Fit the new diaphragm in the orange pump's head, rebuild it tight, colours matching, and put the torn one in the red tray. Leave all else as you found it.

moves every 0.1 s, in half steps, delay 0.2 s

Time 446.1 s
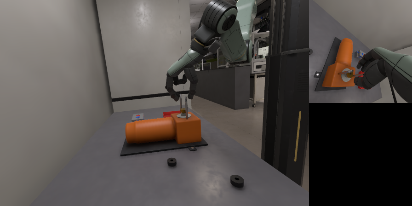C511 R527515380513594530408500540031t520531649i531581650m508581650r486548580e603481418

R484434518500474500500
R465442533500466500500t500499500i500501500m500501500
R446480549500470500500t500495500i500505500m500505500
R430516560497478501500t500492500i500508500m500508500
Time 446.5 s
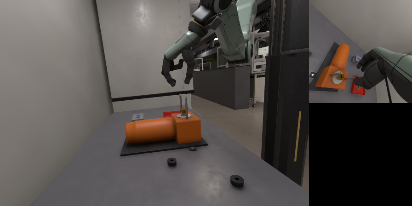C511 R523501384507594532402500522031t520531649i531581650m508581650r486548580e602481420

R423538563497486501500t500489500i500510500m500510500
R424546561499490502500t500489500i500511500m500511500
R427550560499490502500t500489500i500511500m500511500
R430550560496488502500t500492500i500508500m500508500
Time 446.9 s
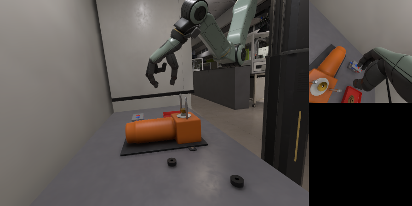C511 R507507397503595532400501509053t520520649i531592650m508593650r486548580e598483429

R429550561496488502500t500495500
R427550563496490502500
R427550560497490501500
R429554557497490501500
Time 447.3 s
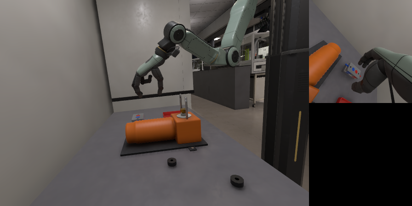C511 R491517411501595531400500500069t520512649i531600650m508600650r486548580e594484437

R440566550496492502500
R454576540498492503500
R473568524
R489552510
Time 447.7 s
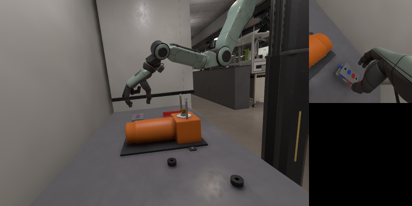C511 R477531422499596529400501493069t520512649i531600650m508600650r486548580e588482442

R497532501
hold
hold
R502502501
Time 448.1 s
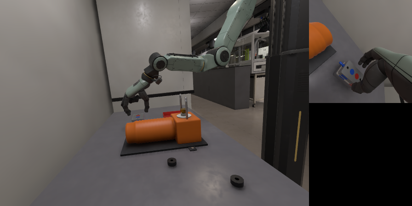C511 R476538423498596529400500493069t520512649i531600650m508600650r486548580e588482443

hold
hold
R501518498498500499500
R501536498
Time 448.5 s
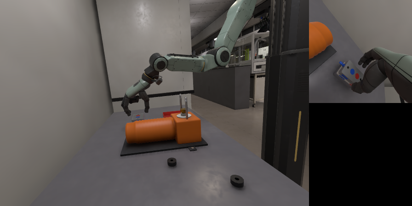C511 R476539423498596529400500493069t520512649i531600650m508600650r486548580e588482443

R500546500
R500548500500502500500
R500544500
R500538500
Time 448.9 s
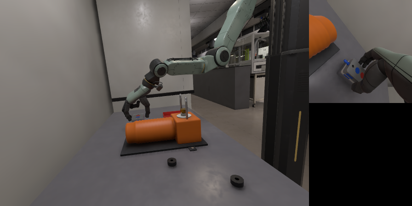C511 R476548423499596529400500494069t520512649i531600650m508600650r486548580e587481443

R500528500
R502520501
hold
R500504500
